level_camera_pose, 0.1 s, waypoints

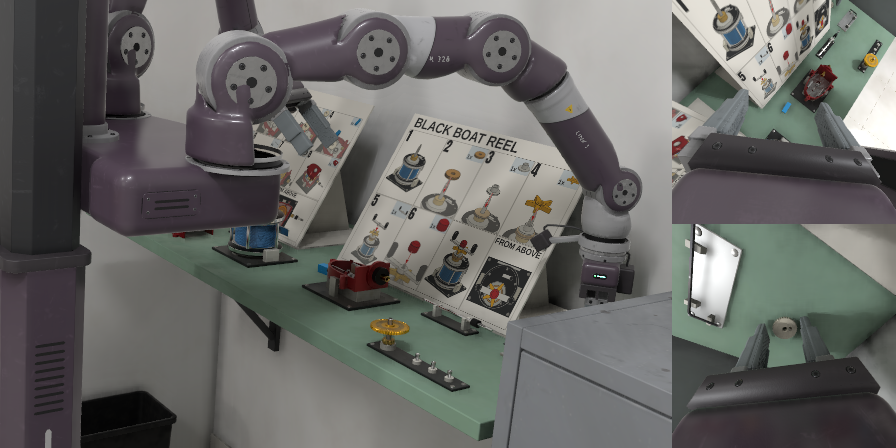R 406 486 1407, 1 100 0, 26 0 96, 45. L -9 292 1758, 64 71 -29, -40 -1 -92, 94. Base. Camera 511, 2 24 97, 100 -8 0
R602621602501600500526500596045 L498573689564571471460499408094 B500500500

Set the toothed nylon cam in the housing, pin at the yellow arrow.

R602622602501600500526500596045 L498573690564571471460499408094 B501500500
